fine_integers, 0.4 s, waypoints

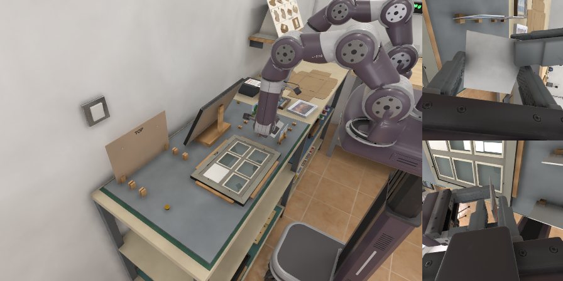R 430 0 172, -3 54 -84, 16 -83 -54, 19. L 406 25 143, 16 -83 -54, -25 -56 79, 75. Base. Camera 121 913 758, 44 -65 -62, -83 -56 0
42999,6,17205,-25612,-2152,-224,1858,40560,2537,14257,21475,-1827,3276,7540,0,0,0

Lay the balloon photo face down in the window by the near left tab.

42989,40,17124,-25614,-2148,-203,6157,40557,2529,14253,21482,-1839,3284,7339,10,-16,1
